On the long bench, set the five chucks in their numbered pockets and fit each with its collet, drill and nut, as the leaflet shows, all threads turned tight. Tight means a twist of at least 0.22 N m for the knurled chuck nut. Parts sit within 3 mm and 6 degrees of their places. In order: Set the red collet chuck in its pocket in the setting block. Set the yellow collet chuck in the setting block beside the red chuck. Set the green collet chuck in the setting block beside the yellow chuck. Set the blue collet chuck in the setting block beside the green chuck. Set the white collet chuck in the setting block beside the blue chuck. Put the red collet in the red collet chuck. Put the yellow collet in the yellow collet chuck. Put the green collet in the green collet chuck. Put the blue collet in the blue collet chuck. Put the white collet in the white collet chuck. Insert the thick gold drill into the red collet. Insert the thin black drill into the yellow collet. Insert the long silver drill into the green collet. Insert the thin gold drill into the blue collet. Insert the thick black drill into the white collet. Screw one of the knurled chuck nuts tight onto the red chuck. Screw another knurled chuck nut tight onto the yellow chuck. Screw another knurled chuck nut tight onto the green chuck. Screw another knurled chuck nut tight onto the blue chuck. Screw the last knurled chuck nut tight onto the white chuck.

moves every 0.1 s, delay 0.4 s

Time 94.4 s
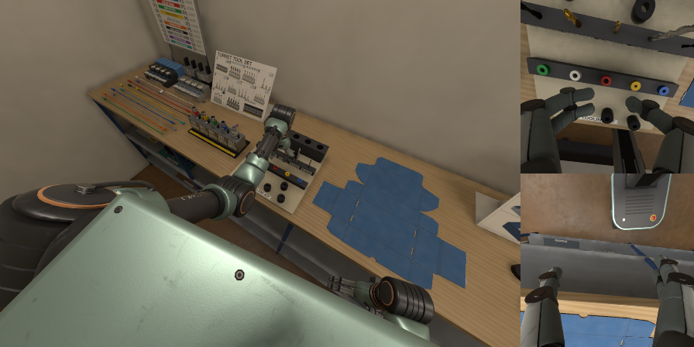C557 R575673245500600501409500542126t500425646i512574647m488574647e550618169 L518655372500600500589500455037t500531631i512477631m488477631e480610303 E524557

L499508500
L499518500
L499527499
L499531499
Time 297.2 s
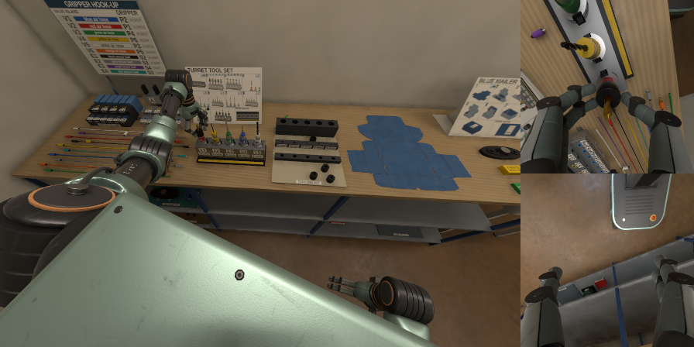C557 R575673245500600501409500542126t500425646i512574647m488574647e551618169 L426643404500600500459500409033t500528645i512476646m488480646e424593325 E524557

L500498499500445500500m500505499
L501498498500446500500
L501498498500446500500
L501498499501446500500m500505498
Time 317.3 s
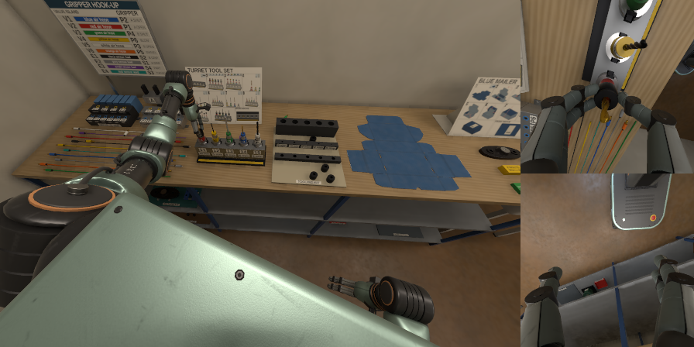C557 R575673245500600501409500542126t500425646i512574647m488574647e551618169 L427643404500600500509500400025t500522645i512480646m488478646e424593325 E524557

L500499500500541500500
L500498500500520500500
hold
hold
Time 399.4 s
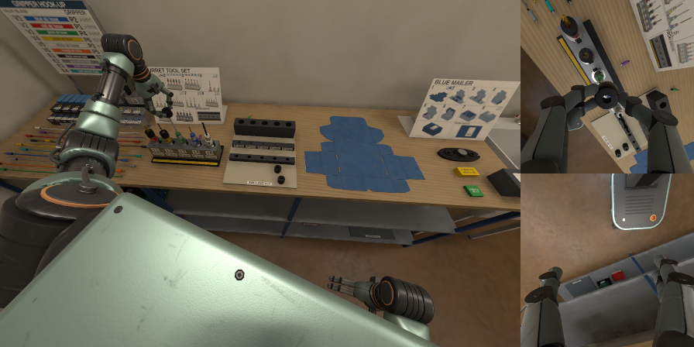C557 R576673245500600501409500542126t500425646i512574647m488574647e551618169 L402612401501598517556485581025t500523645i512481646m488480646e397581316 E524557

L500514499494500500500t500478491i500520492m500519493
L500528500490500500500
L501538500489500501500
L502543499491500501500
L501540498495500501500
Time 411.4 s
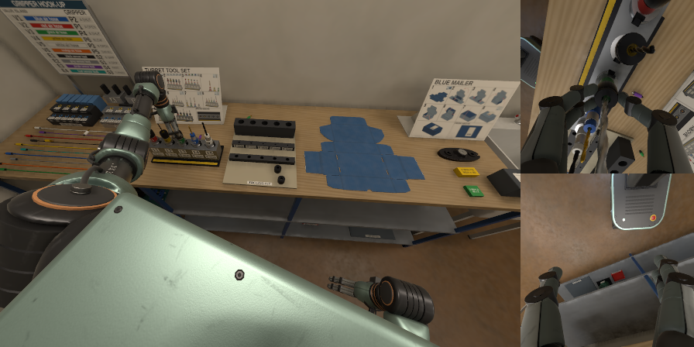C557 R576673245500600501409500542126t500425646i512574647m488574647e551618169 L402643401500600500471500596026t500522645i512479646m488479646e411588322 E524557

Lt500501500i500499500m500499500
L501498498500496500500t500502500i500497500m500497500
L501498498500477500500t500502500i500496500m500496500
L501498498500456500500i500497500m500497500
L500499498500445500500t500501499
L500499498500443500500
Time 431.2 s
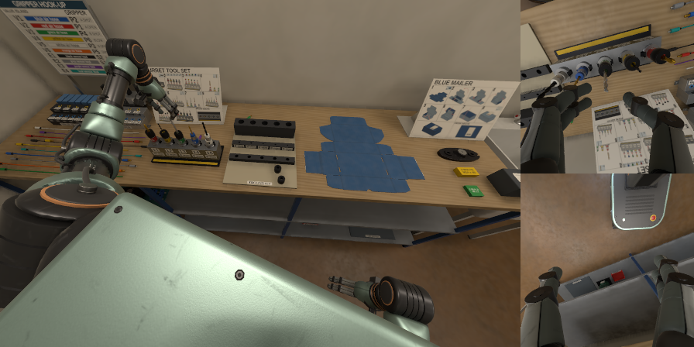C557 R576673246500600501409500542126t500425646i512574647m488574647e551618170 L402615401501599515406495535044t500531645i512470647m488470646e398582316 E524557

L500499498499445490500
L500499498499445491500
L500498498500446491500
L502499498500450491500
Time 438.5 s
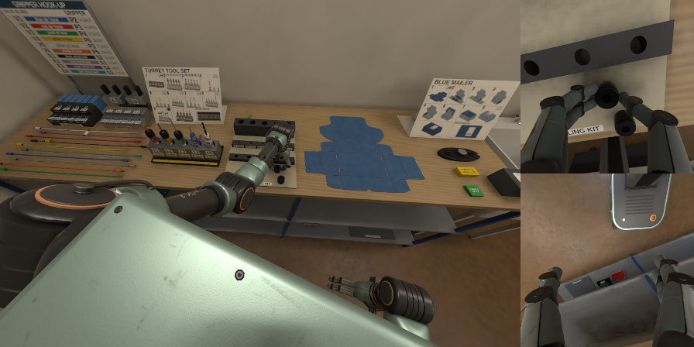C557 R575673245500600501409500542126t500425646i512574647m488574647e550618169 L520675374500600500595500467027t500523645i512479647m488478646e480608305 E524557

L498479501500499499500
L494473503501496497500i500516495
L490471506503491495500t500480492i500518494m500514495
L485472508504487492500t500477491i500520493m500516495
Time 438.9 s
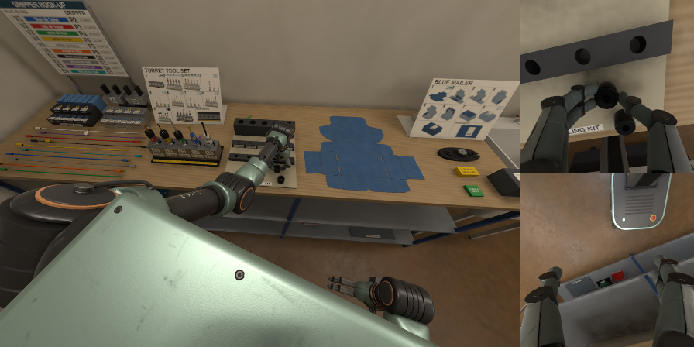C557 R575673245500600501409500542126t500425646i512574647m488574647e550618169 L520674373500600500595500467026t500523645i512480647m488479646e480608305 E524557

L481473510504485491500t500475489i500522491m500518493
L477472512505484490500
L474470513505484491500
L468467513504483491500i500521492
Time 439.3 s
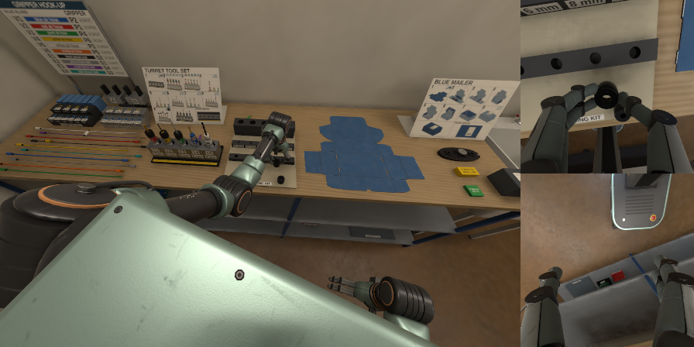C557 R575673245500600501409500542126t500425646i512574647m488574647e550618169 L517663376505600503597496476026t500522645i512480647m488479646e477610304 E524557

L464465513504484492500
L459464513504484494500
L457465511503485496500
L456468509502486497500
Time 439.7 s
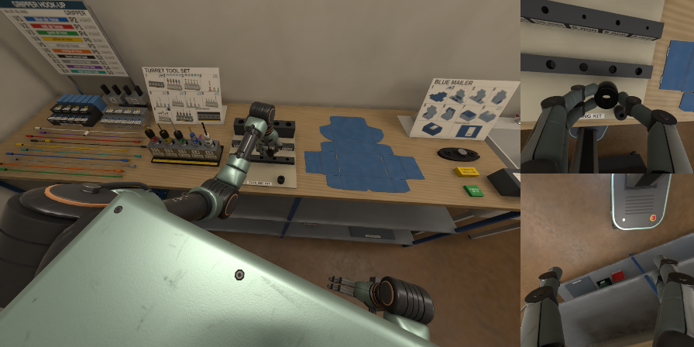C557 R575673245500600501409500542126t500425646i512574647m488574647e550618169 L508651381517598513599483498025t500522645i512480647m488479646e468615303 E524557

L454469508502487498500
L454471507501488500500
L452472505500487501500
L452474503500487502500
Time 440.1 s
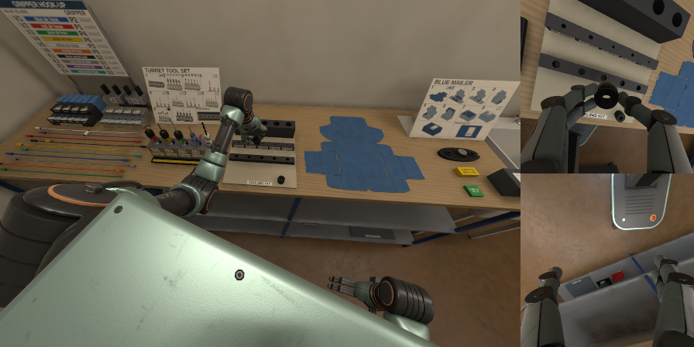C557 R575673245500600501409500542126t500425646i512574647m488574647e551618169 L491637387521595523595475519025t500522645i512480647m488479646e452616307 E524557

L450474502500487503500
L450475500499488504500
L451476498498487504500
L450477497498486504500
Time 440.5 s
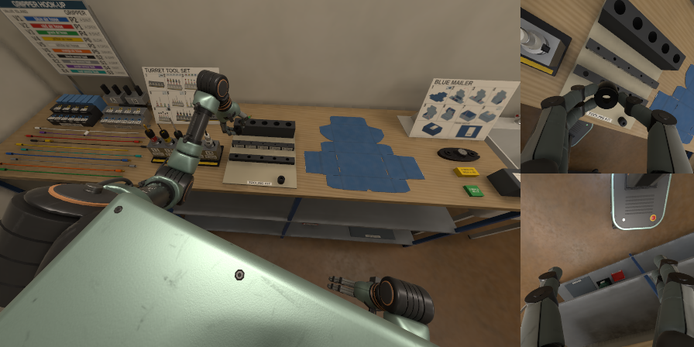C557 R575673245500600501409500542126t500425646i512574647m488574647e551618169 L471625390516595527589474536025t500522645i512480647m488479646e434611312 E524557

L450478496498486505500
L452479494497487505500
L457480493497488505500
L464483493498489504500
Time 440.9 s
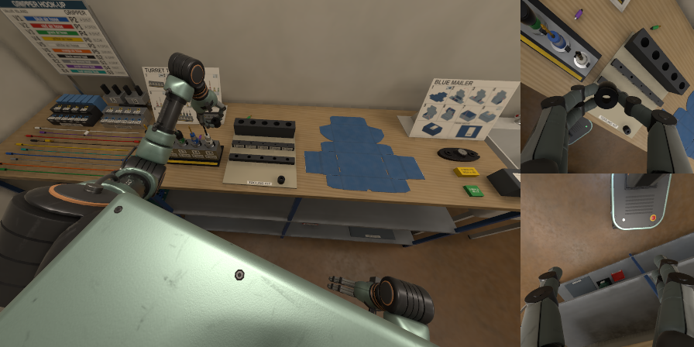C557 R575673245500600501409500542126t500425646i512574647m488574647e551618169 L450615390506596528582479553025t500522645i512480647m488479646e417603314 E524557

L474488494498492503500
L484492496499495502500
L492494498
L497496499500499501500
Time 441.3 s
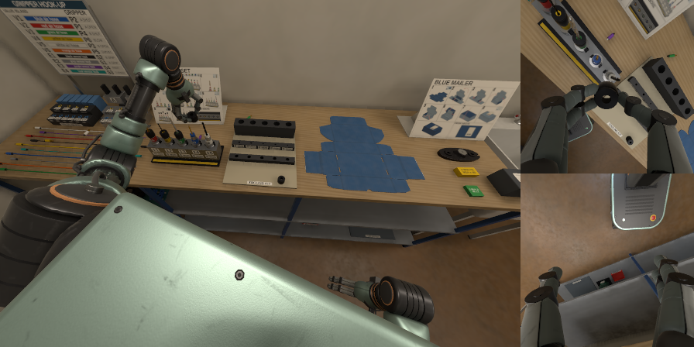C557 R575673245500600501409500542126t500425646i512574647m488574647e551618169 L431607388495597525572487568025t500522645i512480647m488479646e402591314 E524557

L500498498
hold
hold
hold
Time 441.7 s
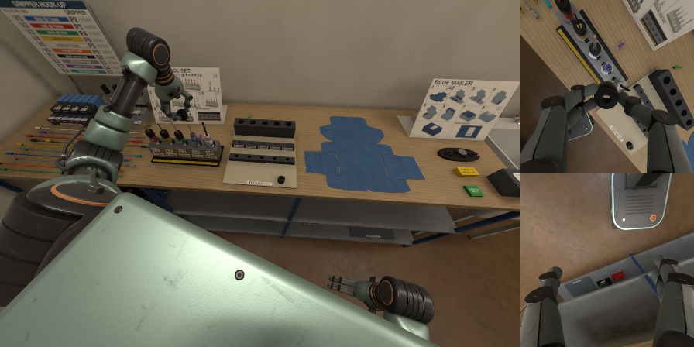C557 R576673246500600501409500542126t500425646i512574647m488574647e551618169 L424605387491597523568489573025t500522645i512480647m488479646e397586313 E524557

hold
hold
L501498498
L502498498
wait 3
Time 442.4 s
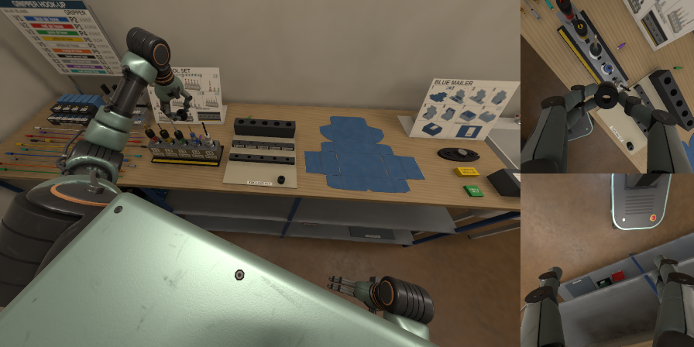C557 R575673245500600501409500542126t500425646i512574647m488574647e551618169 L424605387490597523568490573025t500522645i512480647m488479646e397586313 E524557

B501500500
B503502501
B504502501
hold
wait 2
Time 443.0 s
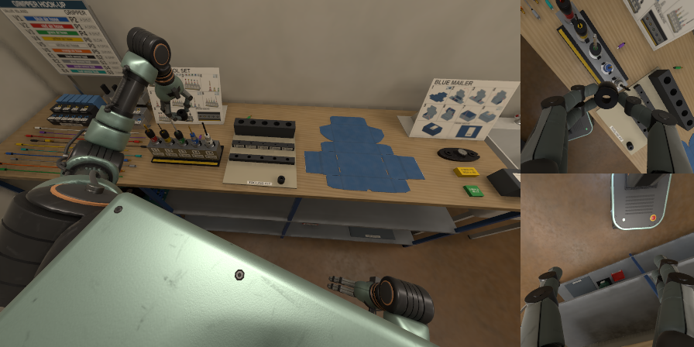C557 R575673246500600501409500542126t500425646i512574647m488574647e551618169 L425605387490597523568490573025t500522645i512480647m488479646e397586313 E524557

hold
hold
hold
hold
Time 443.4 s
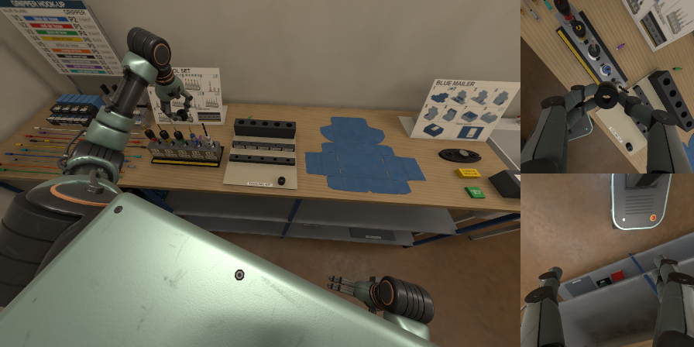C557 R576673245500600501409500542126t500425646i512574647m488574647e551618169 L425605387491597523568490573025t500522645i512480647m488479646e397586312 E524557

L499503503499500500500
L497508506497500499500
L494517512495500497500
L492524519493500497500
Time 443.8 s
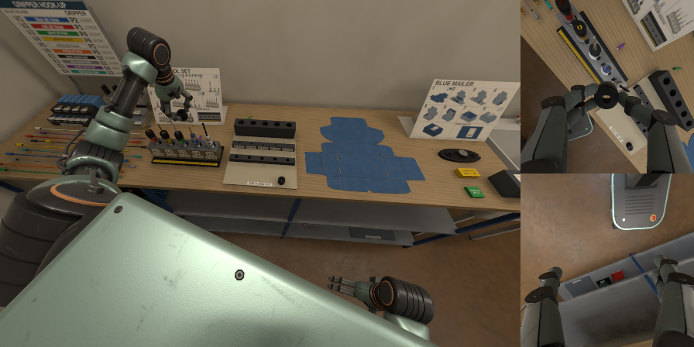C557 R575673246500600501409500542126t500425646i512574647m488574647e551618170 L424604387490597523568489573025t500522645i512480647m488479646e397587313 E524557

L491528521491500496500
L493527518490500496500
L495522512491500497500
L497515507493500498500
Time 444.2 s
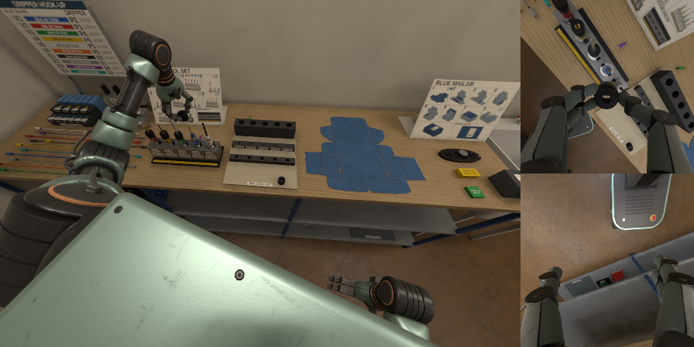C557 R575673246500600501409500542126t500425646i512574647m488574647e551618169 L423609390492598519567491573025t500522645i512480647m488479646e400588315 E524557

L498508503496500499500
L499504500498500499500
hold
L501499499
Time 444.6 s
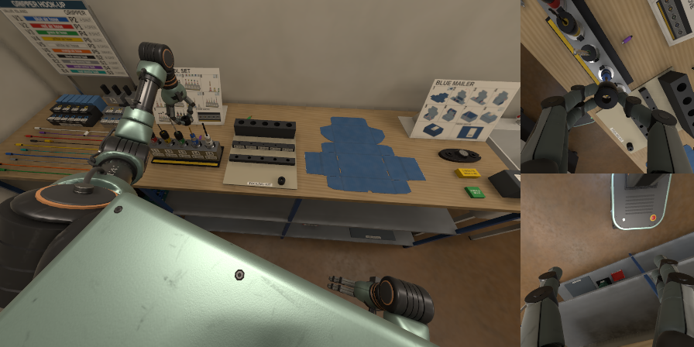C557 R575673245500600501409500542126t500425646i512574647m488574647e551618169 L420621398498600504567498574025t500522645i512480647m488479646e411590321 E524557

hold
hold
hold
hold
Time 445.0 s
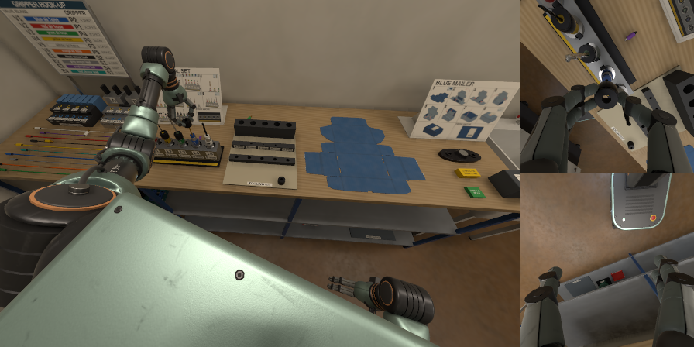C557 R575673245500600501409500542126t500425646i512574647m488574647e551618169 L419624399500600500567500574025t500522645i512480647m488479646e414589323 E524557

hold
L500505498t500476490i500522491m500519493
L500514498501499500500
L500525498
L500531498
L501530498
L501524498
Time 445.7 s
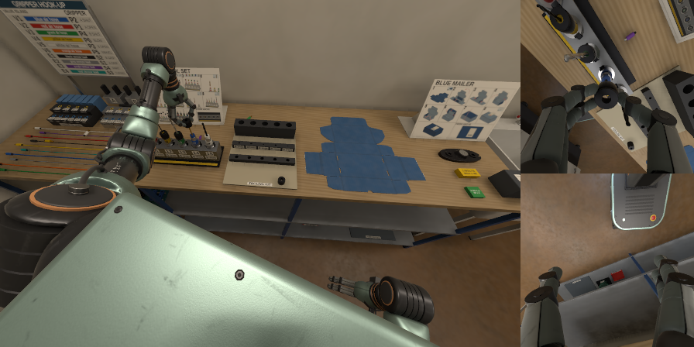C557 R575673245500600501409500542126t500425646i512574647m488574647e551618169 L419624399500600500567500574025t500522645i512480647m488479646e414589323 E524557

L500516498
L500508499
L500503499
hold
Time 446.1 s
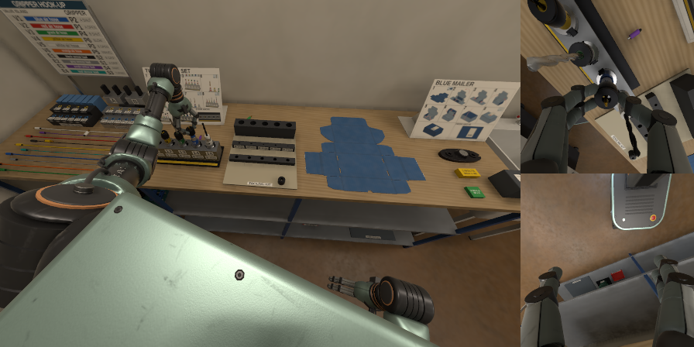C557 R575673245500600501409500542126t500425646i512574647m488574647e551618169 L419637399500600500567500575025t500522645i512480647m488479646e415593321 E524557

hold
hold
hold
L501498499500523500500
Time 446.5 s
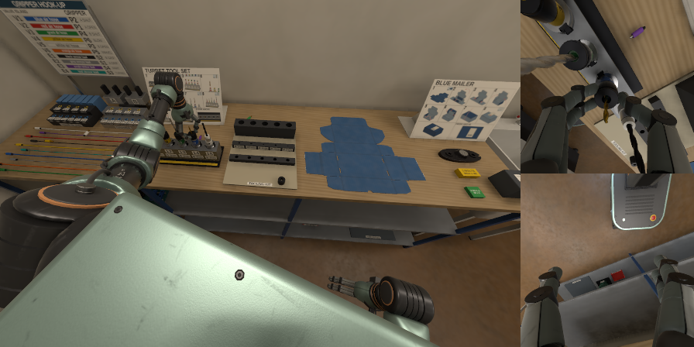C557 R575673245500600501409500542126t500425646i512574647m488574647e551618169 L419642399500600500567500575025t500522645i512480647m488479646e415595320 E524557

L501498499500546500500
L501498499500557500500
L501498499500558500500
L501498499501559500500
L501498499501558500500
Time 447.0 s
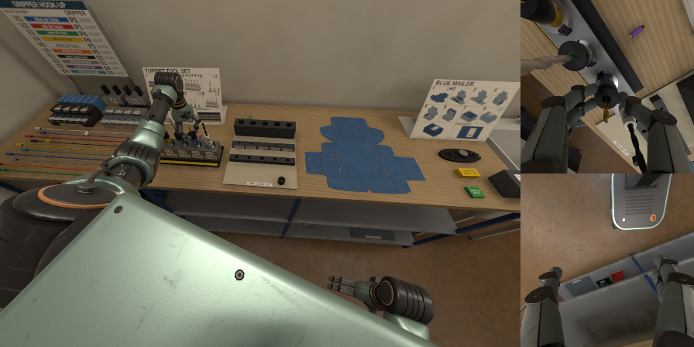C557 R575673245500600501409500542126t500425646i512574647m488574647e551618169 L419642399500600500575500567025t500522645i512480647m488479646e415595320 E524557

L501498499500557500500
L501499499500557500500
L501499499500559500500
L501499499500557500500
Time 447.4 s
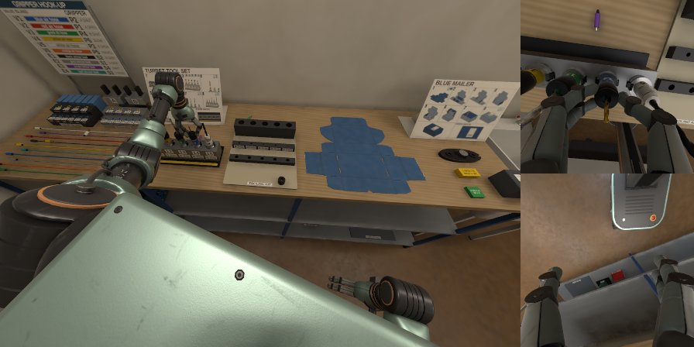C557 R575673245500600501409500542126t500425646i512574647m488574647e551618169 L419642399500600500599500489025t500522645i512480647m488479646e416595320 E524557

L501499499500557500500
L501499499500559500500
L501499499500558500500
L501499498500557500500
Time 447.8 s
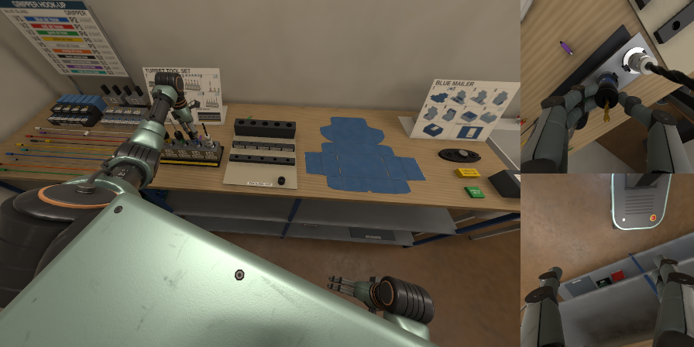C557 R575673246500600501409500542126t500425646i512574647m488574647e551618169 L420642399500600501559500419025t500522645i512480647m488479646e416595320 E524557

L501499498500557500500
L500499499501557500500
L500499499501557500500
L501499498500557501500
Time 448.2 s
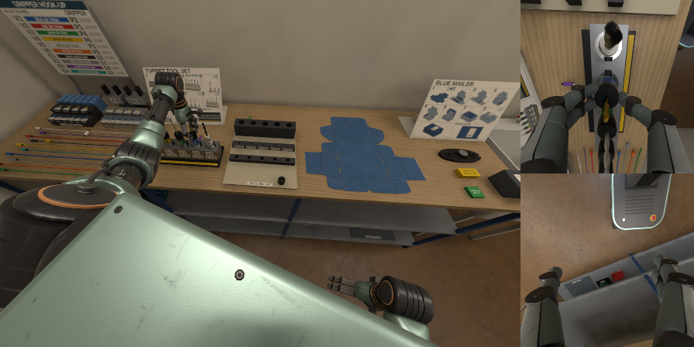C557 R576673246500600501409500542126t500425646i512574647m488574647e551618170 L420642399500600500479500402025t500522645i512480647m488479646e416595320 E524557

L501499498500558501500
L501498499500557500500
L500499499500558500500
L500499499500558500500
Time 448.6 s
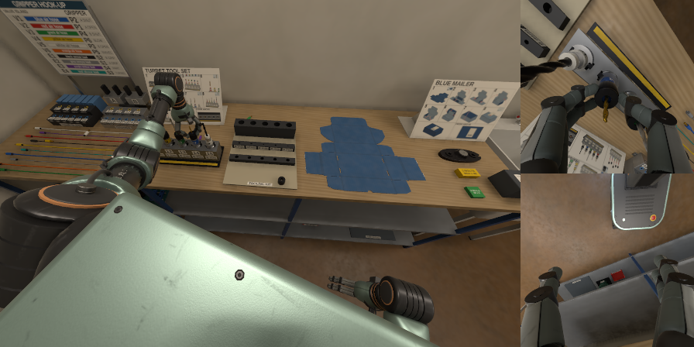C557 R575673246500600501409500542126t500425646i512574647m488574647e551618169 L419642399500600501414501449025t500522645i512480647m488479646e415595320 E524557

L501498499500558500500
L501498499501557500500
L501498499501557500500
L500498499501554501500
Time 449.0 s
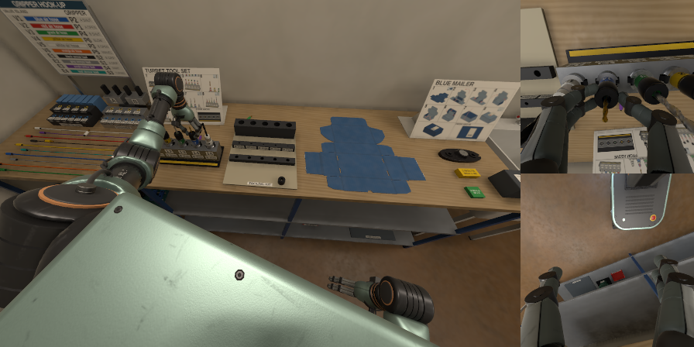C557 R575673245500600501409500542126t500425646i512574647m488574647e551618169 L419642399500600500404500529025t500522645i512480647m488479646e415595320 E524557

L501498499500534501500
L501498499500513500500
hold
L500498498501500500500
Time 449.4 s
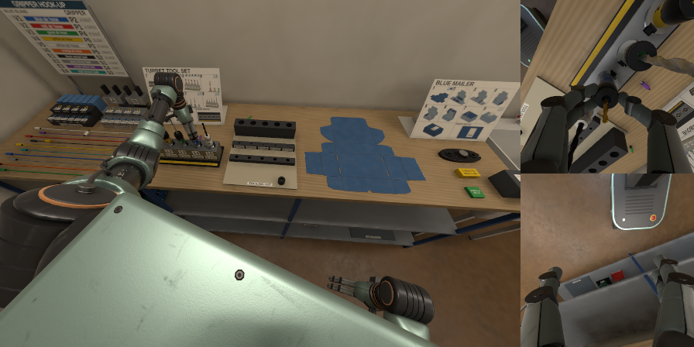C557 R575673245500600501409500542126t500425646i512574647m488574647e551618169 L419642399501600500458500591025t500522645i512480647m488479646e415595320 E524557

hold
hold
Lt500482493i500516494m500514495
Lt500494498i500506498m500505498
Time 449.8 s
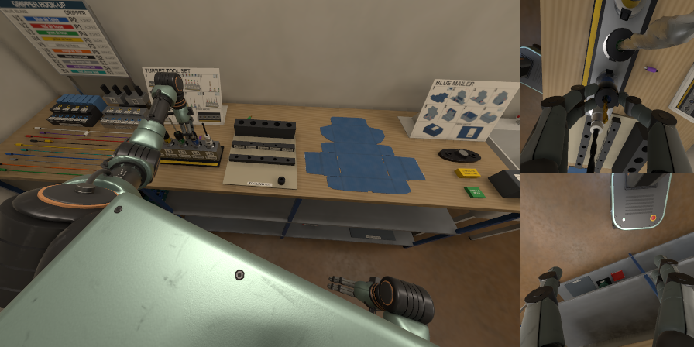C557 R575673245500600501409500542126t500425646i512574647m488574647e551618169 L419642399500600500487500599025t500522645i512480647m488479646e416595320 E524557

Lt500501500i500499500m500499500
L501499499500496500500t500502500i500498500m500498500
L501499499500477500500t500502500i500497500m500497500
L501499498500457500500t500503500i500496500m500496500
L500499498500445500500t500503500m500497500
L500499498500443500500
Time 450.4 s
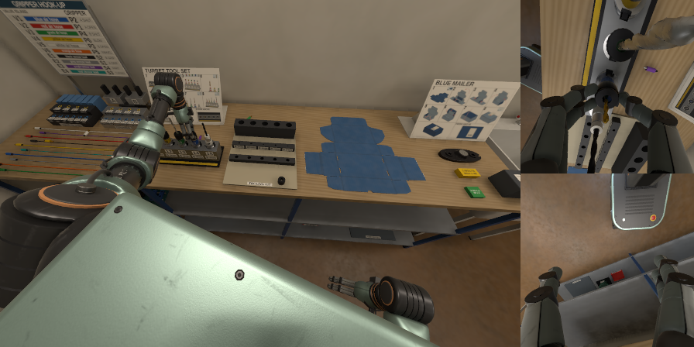C557 R575673245500600501409500542126t500425646i512574647m488574647e551618169 L419642399500600500487500599028t500524645i512479647m488478646e415595320 E524557

L500498498500443500500i500497500
L501498498500443500500m500499500
L501499499500442500500
L501499499500442500500
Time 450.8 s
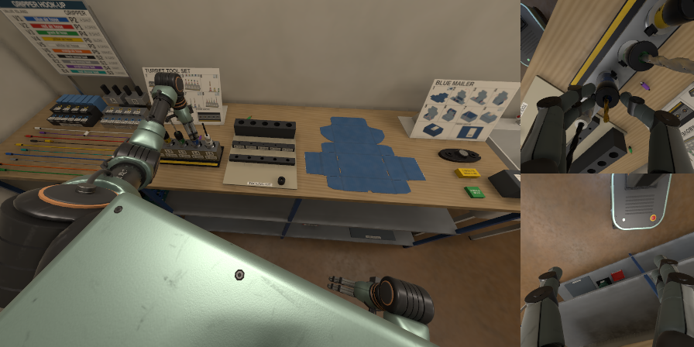C557 R575673245500600501409500542126t500425646i512574647m488574647e551618169 L419642399500600500439500579035t500528645i512475647m488475646e415595320 E524557

L501498499500443500500
L501498499500443500500
L501499499501442500500
L501499499501442500500
